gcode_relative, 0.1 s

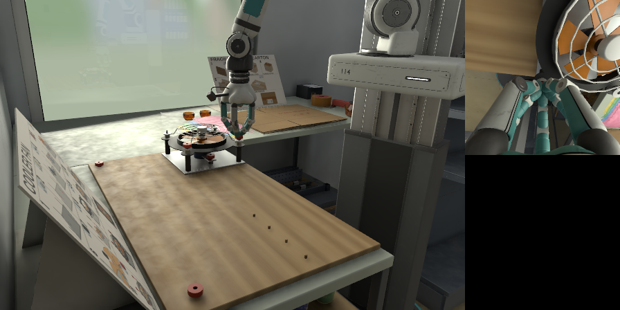R 298 -313 937, 0 0 -100, -89 -46 0, 6, tips 0 -12 146, 9 -4 144, 6 8 144, -6 9 144, -9 -3 144. Base. Camera 1072 445 1243, -66 -67 -33, -71 70 1

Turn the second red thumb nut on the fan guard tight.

G91 G1 X-0.2 Y-0.4 Z0.1 A-0.1 B0.2 C-11.8 S0.0
M100 (index) 1.3 -0.8 0.0
M100 (middle) 1.2 0.1 0.0
M100 (ring) -0.6 1.4 0.1
M100 (little) -1.2 -0.1 0.1
